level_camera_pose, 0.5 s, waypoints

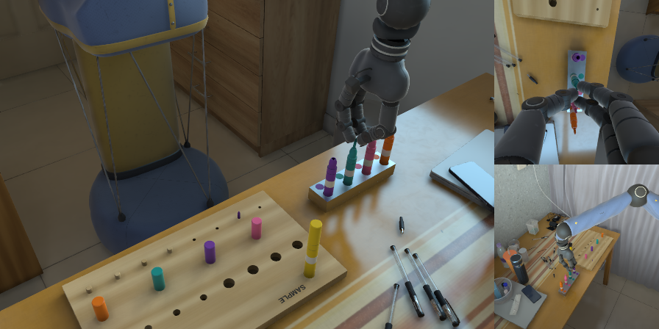R 220 532 736, -8 99 8, -58 -11 81, 0, tips 0 -8 176, 15 10 178, -15 6 178. Base. Camera 686, 0 64 77, 100 0 0
R555633434492599508442489581000t500500500i500500500m500500500 B500500500

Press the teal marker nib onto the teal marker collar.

R555635434t500503498i500498499m500498499
